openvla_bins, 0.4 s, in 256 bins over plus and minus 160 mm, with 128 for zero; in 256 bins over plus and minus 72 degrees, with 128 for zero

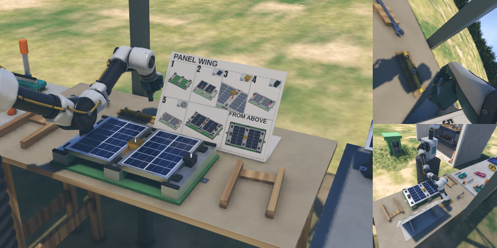R -126 -90 1720, 19 87 46, -3 -47 88, 2, tips 17 34 106, 18 57 108, 6 44 68, -10 40 60, -21 40 54. Base. Camera 811, 2 -88 -47

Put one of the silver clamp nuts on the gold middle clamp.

110 119 94 127 105 121 0 128 128 128 128 128 128 128 128 125 128 129 127 128 128 127 128 128 128
